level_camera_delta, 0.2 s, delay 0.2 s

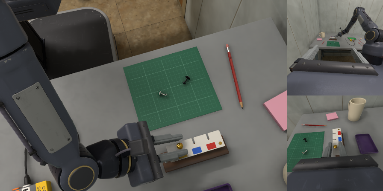R 39 585 100, 81 53 24, 29 -1 -96, 22. L -99 398 800, 21 7 -98, -98 0 -21, 110. Camera 652, -5 94 34, 100 6 0

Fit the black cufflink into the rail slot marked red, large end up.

R493485503499499503506 L500500500500500500500
